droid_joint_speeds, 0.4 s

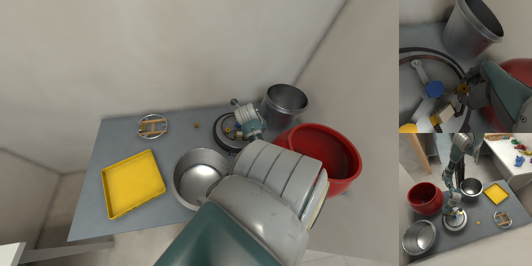R joints -21 18 45 113 -8 -97 71, 193 -562 102, -1 0 -100, -35 -94 0, 20, tips 16 30 124, 23 66 125, 6 65 125, -10 40 64, -21 39 58. Torso joints 774. Base. Head -48 56. Camera 98 -58 733, 37 -41 -83, -74 -67 0

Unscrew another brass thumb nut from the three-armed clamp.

[-0.93, 0.22, 0.17, 0.04, 1.29, 1.39, -1.34, 0.95, -0.002, 0.005, -0.003, 0.001, -0.003, -0.003, 0.002, -0.001, -0.001, 0.000, 0.000, -0.009, -0.001, 0.000, -0.008, 0.000, 0.000, 0.000, 0.000, 0.00, 0.00]
